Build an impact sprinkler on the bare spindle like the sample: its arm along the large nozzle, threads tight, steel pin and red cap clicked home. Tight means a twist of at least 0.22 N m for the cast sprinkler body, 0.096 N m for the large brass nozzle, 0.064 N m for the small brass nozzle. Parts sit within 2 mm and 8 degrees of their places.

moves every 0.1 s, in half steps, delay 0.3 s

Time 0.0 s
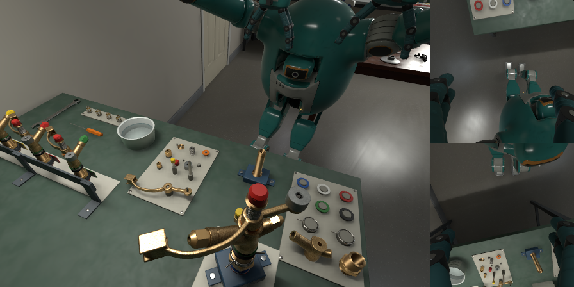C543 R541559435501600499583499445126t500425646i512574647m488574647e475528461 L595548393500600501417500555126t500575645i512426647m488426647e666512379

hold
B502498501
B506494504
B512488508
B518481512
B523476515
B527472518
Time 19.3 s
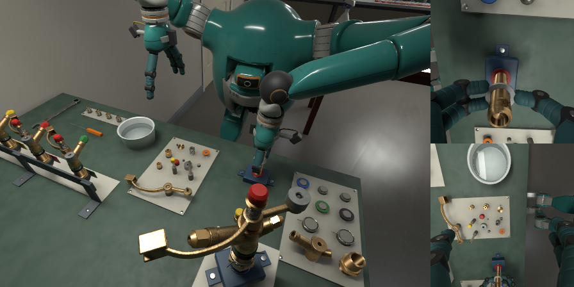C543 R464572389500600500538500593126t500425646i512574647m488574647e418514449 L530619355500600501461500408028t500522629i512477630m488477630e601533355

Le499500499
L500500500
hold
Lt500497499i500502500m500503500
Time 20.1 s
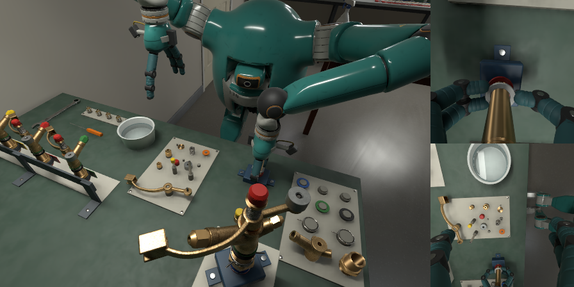C543 R464572389500600500538500593126t500425646i512574647m488574647e418515449 L530626355500600500461500408028t500522629i512477630m488477631e598536354

L500494500t500504500i500496499m500496499
L504488499500502500500t500504500i500497500
L527492493500512500500t500504500m500498500
L554500489500524500500
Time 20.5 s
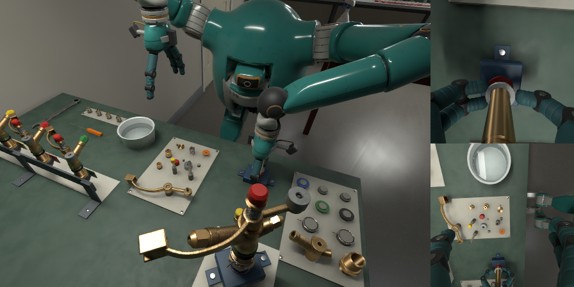C543 R464572389500600500538500593126t500425646i512574647m488574647e418515449 L530626355500600500462500408035t500525629i512474630m488474631e599536354

L576508486500536500500
L588512483499546499500
L590514480499550499500
L586514482500550500500e574502531
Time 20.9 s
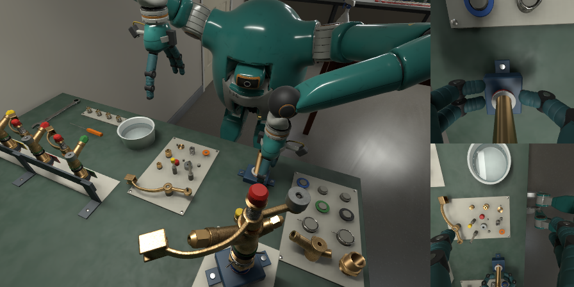C543 R464572389500600500538500593126t500425646i512574647m488574647e418515449 L538625353500600500450500413040t500529629i512472630m488472630e605536355

L578514484500544500500
L562510489499534499500
L535506493500520497500
L511502497
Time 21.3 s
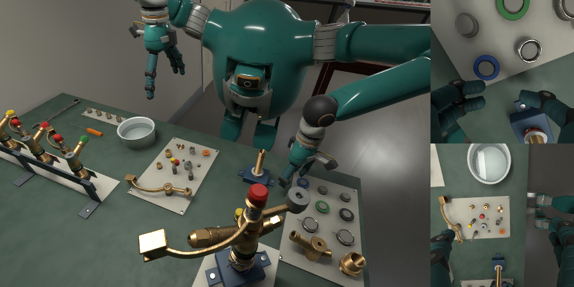C543 R464572389500600500538500593126t500425646i512574647m488574647e418515449 L557628349499600500423499437040t500529629i512472630m488472630e622538361

hold
hold
L500514500
L500526500
